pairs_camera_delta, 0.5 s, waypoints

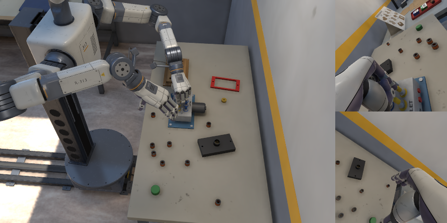R -34 -5 1003, 0 63 77, 99 13 -10, 96, tips 15 -12 123, 21 106 124, 4 106 125, -13 107 122, -28 104 102. L 52 -40 1382, 7 81 58, -25 -55 80, 0, tips 21 -44 80, 17 -46 124, 6 -44 74, -10 -40 66, -22 -39 59. Base. Camera 1144, 0 -63 -77

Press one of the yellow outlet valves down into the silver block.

R: position x=+0 y=+0 z=+0 | L: position x=+2 y=+14 z=+19 rotation rx=+0.5 ry=-0.1 rz=+0.1 thumb thumb_x=+0 thumb_y=+0 thumb_z=+0 index index_x=+0 index_y=+4 index_z=-1 middle middle_x=+0 middle_y=+0 middle_z=+1 ring ring_x=+0 ring_y=+1 ring_z=+1 little little_x=+0 little_y=+0 little_z=+0
